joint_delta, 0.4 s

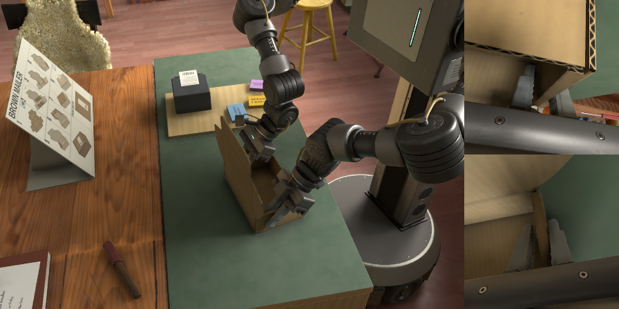R joints 87 -6 -119 86 -66 -37 7, 571 -5 792, 61 -5 -79, -4 -100 3, 18. L joints 86 30 -118 107 -45 -48 -27, 582 200 799, 64 -3 -77, 5 100 1, 18. Torso joints 688. Base. Camera 924 800 1670, -28 -67 -69, -91 42 -4

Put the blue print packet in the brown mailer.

R502506499522498464531500 L499500500499501500499501 B500500500
